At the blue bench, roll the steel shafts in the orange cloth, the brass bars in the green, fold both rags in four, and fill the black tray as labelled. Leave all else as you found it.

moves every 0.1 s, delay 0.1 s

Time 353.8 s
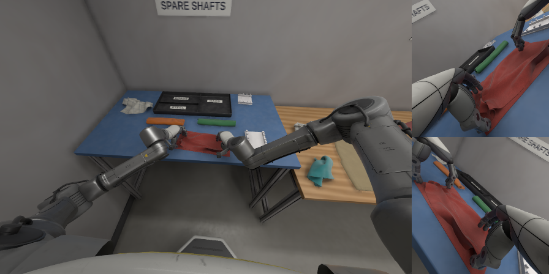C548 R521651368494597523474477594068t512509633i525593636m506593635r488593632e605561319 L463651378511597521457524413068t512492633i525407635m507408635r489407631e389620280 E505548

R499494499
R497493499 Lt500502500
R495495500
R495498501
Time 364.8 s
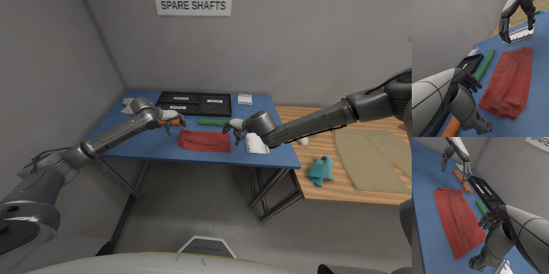C548 R530635369496600507443492582069t512508634i525593635m506594635r489596632e612536315 L461635384505600505427507433074t511493634i525400636m507405635r489406631e383596300 E505548

R482501496499485500500t502511500i500489500m500489500r500489500 L519501505500513500500t502490500i500510500m500511500r500510500
R482501497500485500500t502510500i500489500m500489500r500489500 L519501505500513500500t502491500i500511500m500511500r500511500
R482501497500485500500t501508500i500495500m500495500r500495500 L519501506500513501500t501491500i500511500m500506500r500505500
R482501497499486499500t500502500i500495500m500496500r500495500 L519500506500513501500t501493500i500511500m500505500r500505500
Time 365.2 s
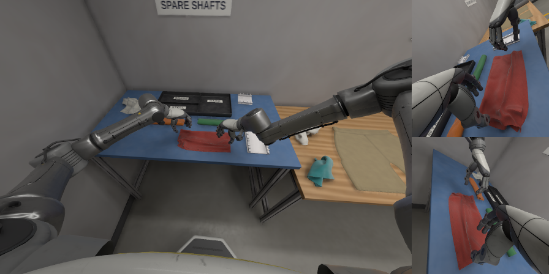C548 R523636368496600505427494568043t514521634i525580636m506580635r489582632e607536318 L469636387505600504415507447049t513481634i525412636m507419635r489420631e389594307 E505548

R482501497499486499500t500502500m500498500r500496500 L519501506499513501500t500498500i500506500m500504500
R482502497499485500500t500501500m500499500 L518501506499513500500t500498500i500505500
R482501497499485500500t501512498i500493498m500496499 L518501506500512500500t500498500i500502500m500501500
R482501497500486500500t500501500i501500500m500499500 L519501506500512501500t501489498i500506499m500503499
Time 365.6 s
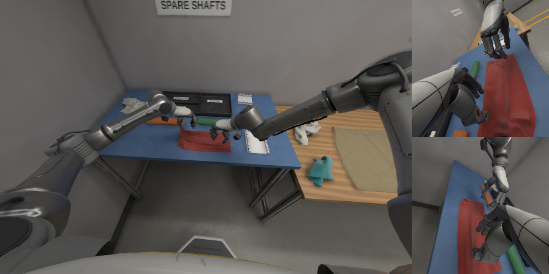C548 R515637367496600503414495551037t514524634i525576635m506577635r489578632e600534321 L476637390505600502407505464038t514477634i525421635m506423635r489423631e396591314 E505548

R482501497500486499500t500503500i500498500m500498500 L519501505500513501500t500499500i500502500m500500499
R483503497499486499500t499495501i500504501m500501501 L519501505500513501500m500499500
R483503498499487500500 L518503504500512501500
R485506498500489500500m500501500 L516505503500510501500
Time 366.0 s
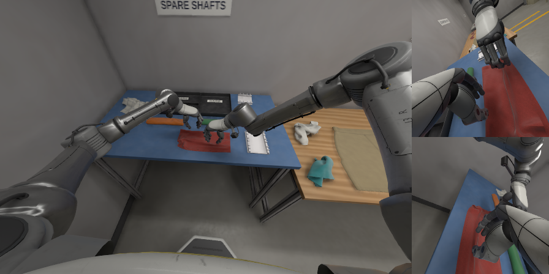C548 R508638366497600501406497533033t515526634i525575635m506576635r489578632e591534324 L484638393504600501402504482034t515474634i525424635m507423635r489423631e406589321 E505548

R486508499500491500500t500499500 L516508502500509500500
R487510499500492500500 L516508501500508500500
R487510499500492500500 L515510500500507500500
R487510500500492500500 L514510500500507500500
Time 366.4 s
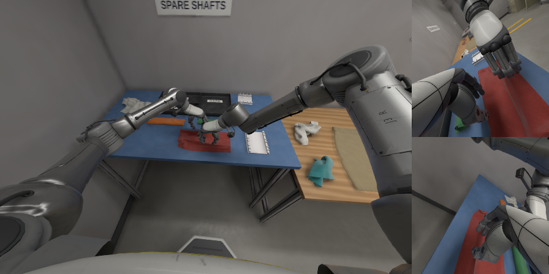C548 R503641366497600501402497522036t514525634i525577635m506576635r489578632e586537326 L489641394504600500400504493035t514475634i525424635m507423635r489423631e412589323 E505548

R487510500500493500500e486519505 L515510499500507500500
R489510500500494500500e488518504 L513509499501506500500
R491509500500495500500e489513503 L511508499501505501500
R494505500501496501500e491508502 L509505499500504500500
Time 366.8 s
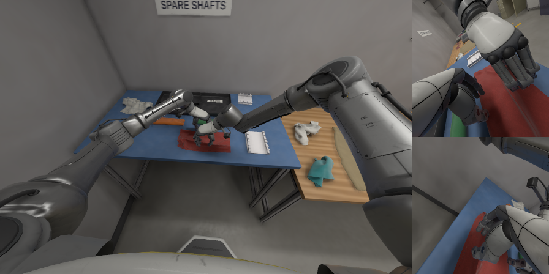C549 R497646366497600500401497510036t514525634i525577635m506577635r489578632e579543328 L495646395504600500400504504035t514475634i525424635m507423635r489423631e422590326 E505548

R495503499e493507502 L505503499500503500500e514496505
R498500499500499500500e497506501 L503500499
Re497503501
hold
